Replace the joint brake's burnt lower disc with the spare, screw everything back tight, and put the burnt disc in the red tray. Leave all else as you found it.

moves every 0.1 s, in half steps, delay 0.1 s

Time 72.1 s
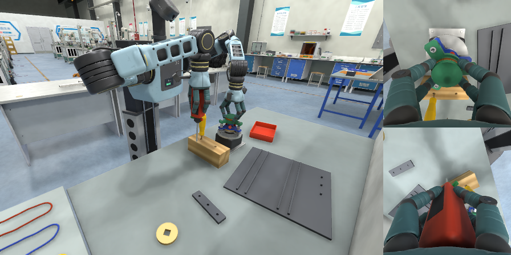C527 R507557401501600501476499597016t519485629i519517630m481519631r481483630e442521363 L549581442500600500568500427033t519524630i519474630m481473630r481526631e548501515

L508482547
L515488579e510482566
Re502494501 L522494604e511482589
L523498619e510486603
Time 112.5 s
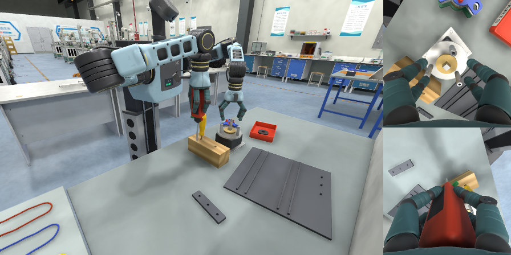C527 R507557402501600501475499597016t520485629i519517630m481519631r481483630e442520364 L549583447500600500600500493066t519541631i519459631m481459631r481541631e553509523

L504498557500546500500
L504498557500546500500
L504500557500546500500e504498550
L504500557501548498500
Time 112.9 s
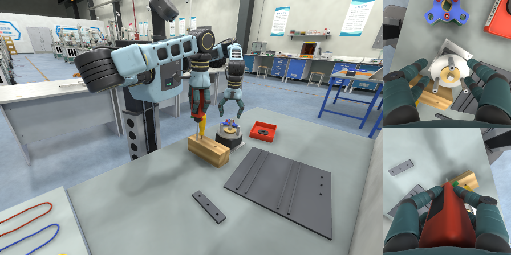C527 R507557402501600501475499597016t520485629i519517630m481519631r481483630e442520364 L550583456500600499594500466066t519541631i519459631m481459631r481541631e555509532

L504500557503548500500
Ri501458471m501457470r501542471 L505500555503548500500
L503502554502548501500
L503508551500546500500
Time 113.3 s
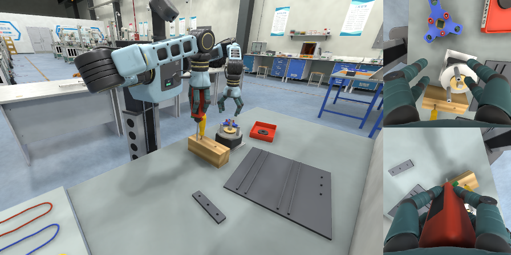C527 R507557402501600501475499597016t520485629i519517630m481519631r481483630e442520364 L551583465500600500581500442066t519541631i519459631m481459631r481541631e555509541

L504514550500546500500
L503522544500546500500
L503530541500548500500
L502536538500548500500
